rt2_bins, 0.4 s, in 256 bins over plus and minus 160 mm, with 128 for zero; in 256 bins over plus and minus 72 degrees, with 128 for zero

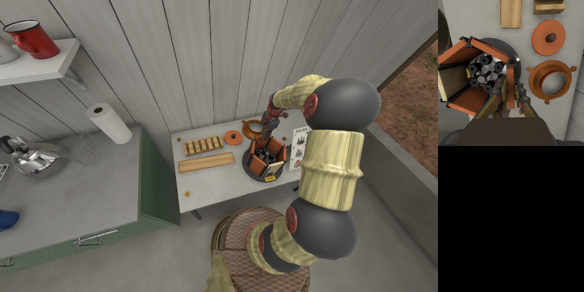R 589 -65 198, 0 0 -100, 96 30 0, 14. Base. Camera 48 193 924, 54 1 -84, 3 -100 0

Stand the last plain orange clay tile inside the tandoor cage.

0 129 128 104 128 128 128 242 128 128 128
